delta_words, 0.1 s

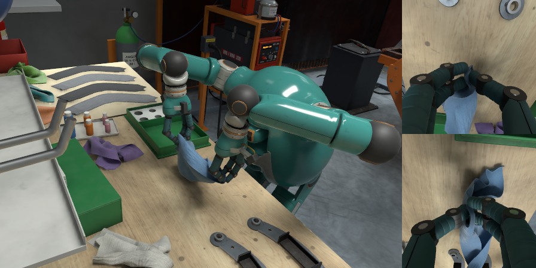R -28 540 869, 9 99 -10, 79 -1 61, 0, tips 0 -6 143, 12 6 145, -12 7 145. L 97 538 703, -8 99 11, -79 1 -62, 0, tips 0 5 143, 12 -9 146, -12 -9 145. Base. Camera 654, 4 51 86, 100 -7 0

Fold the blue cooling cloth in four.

R left 21 down 23 near 15 tipaway 0t500507497i500494497m500494497 L left 19 down 22 near 16 tipaway 0t500492496i500507497m500506498
